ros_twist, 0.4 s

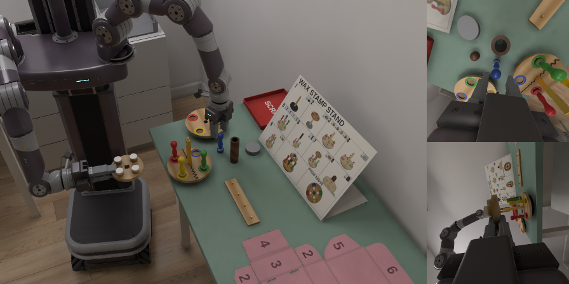R 449 164 168, -13 99 0, -1 0 -100, 11. L 251 524 112, 0 0 -100, 63 -78 1, 40. Base. Camera 1444 370 1279, -70 8 -71, 11 99 0

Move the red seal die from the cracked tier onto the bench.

right_twist: {linear: {x: 0.000, y: 0.000, z: 0.000}, angular: {x: 0.00, y: 0.00, z: 0.00}}
right_gripper: {position: 0.000}
left_twist: {linear: {x: 0.002, y: -0.172, z: 0.097}, angular: {x: 0.00, y: 0.00, z: 0.00}}
left_gripper: {position: 0.040}
cmd_vel: {linear: {x: 0.000, y: 0.000}, angular: {z: 0.000}}
